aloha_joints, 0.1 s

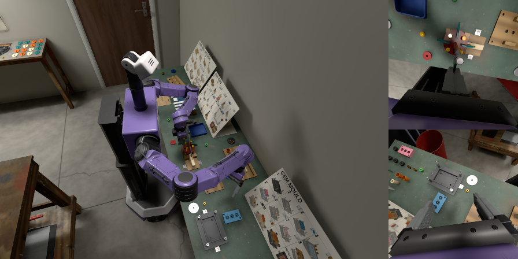R joints 131 55 43 98 -22 -141 42, 433 -408 205, -40 -40 -83, -70 72 0, 94. L joints 78 3 104 121 -42 -137 -4, 245 -69 179, 0 0 -100, 16 -99 -1, 4. Torso joints 729. Base. Camera 177 -778 1171, 13 62 -78, 99 -16 4
[1.362, 0.055, 1.810, 2.103, -0.733, -2.390, -0.068, 0.04, 2.284, 0.958, 0.750, 1.714, -0.388, -2.464, 0.726, 1.00, 0.729, 0.000, 0.000, 0.000]

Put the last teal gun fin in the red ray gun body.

[1.233, 0.097, 1.779, 2.120, -0.854, -2.416, -0.110, 0.00, 2.281, 0.961, 0.752, 1.716, -0.393, -2.461, 0.725, 1.00, 0.730, 0.000, 0.000, 0.000]
